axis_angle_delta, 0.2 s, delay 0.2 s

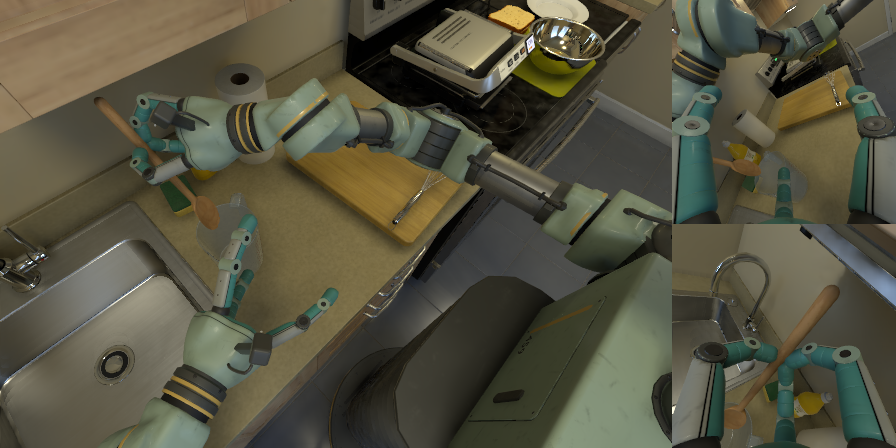R 644 166 383, 72 63 -29, 67 -74 5, 7, tips 0 -16 131, 6 7 129, -7 7 130. L 408 138 316, 36 -92 -14, -93 -34 -13, 142, tips 0 82 147, 71 -41 147, -71 -41 147. Camera 241 221 740, 32 -39 -86, -71 -70 5

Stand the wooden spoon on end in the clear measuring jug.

right position: 0.2 0.1 -1.8; rotation: 0.63 -0.77 0.00 0.8; gripper: 0.1; thumb: 0.0 0.8 -0.5; index: -0.5 -0.9 -0.7; middle: 0.6 -0.8 -0.8
left position: 0.0 0.0 0.0; rotation: 0.98 -0.13 0.13 0.1
